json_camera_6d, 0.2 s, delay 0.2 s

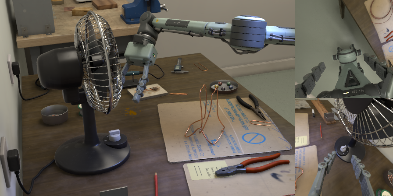R -58 -10 1262, -29 90 -34, -90 -14 41, 52. L 720 -128 903, 5 91 40, -99 -2 17, 116. Camera 1382, -5 -91 -40
{"right": {"position": [-0.058, -0.010, 1.262], "rotation": [-0.317, -0.424, -0.848, -0.903, -0.137, 0.406], "gripper": 0.052}, "left": {"position": [0.720, -0.128, 0.903], "rotation": [-0.161, 0.406, -0.900, -0.986, -0.022, 0.167], "gripper": 0.116}}

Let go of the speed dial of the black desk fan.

{"right": {"position": [-0.054, -0.022, 1.267], "rotation": [-0.318, -0.423, -0.849, -0.904, -0.134, 0.405], "gripper": 0.052}, "left": {"position": [0.719, -0.128, 0.903], "rotation": [-0.161, 0.406, -0.900, -0.986, -0.023, 0.166], "gripper": 0.116}}
